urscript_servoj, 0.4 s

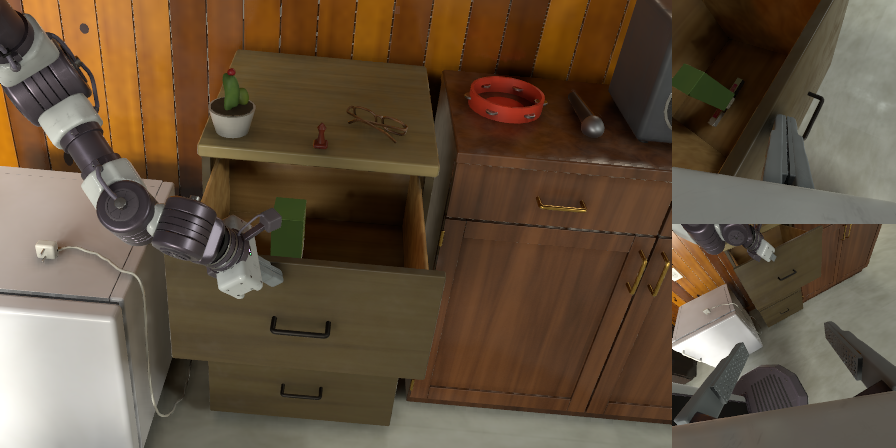R joints 5 59 -68 116 -6 0 -155, 278 -85 281, 28 83 -49, 94 -33 -2, 104. L joints 2 42 -52 93 39 -61 -147, 441 394 185, 54 45 -71, 28 -89 -36, 0. Torso joints 811. Camera 516 -487 930, 1 82 -58, 100 5 8
servoj([0.0927, 1.0277, -1.1899, 2.0332, -0.1049, 0.0015, -2.7091]) # right
rq_move(0) # right
servoj([0.0416, 0.7251, -0.9050, 1.6257, 0.6781, -1.0590, -2.5684]) # left
rq_move(255) # left
set_torso([0.811])

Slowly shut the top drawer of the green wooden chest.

servoj([0.0238, 0.7556, -0.8443, 1.5917, 0.6007, -1.0406, -2.5106]) # left
rq_move(254) # left
